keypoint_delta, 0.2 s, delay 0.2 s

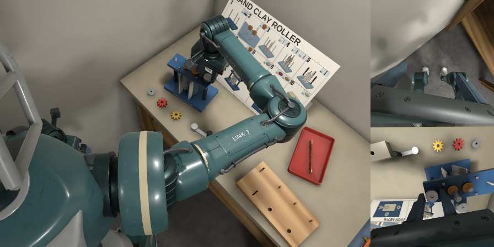R 96 821 582, 0 100 1, -82 0 57, 33. L -349 959 378, 2 99 17, 99 1 -13, 110. Base. Camera 981, 3 89 45, 100 -3 0

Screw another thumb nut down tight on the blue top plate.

R500500501509499533490500464 L500500500 B500500500
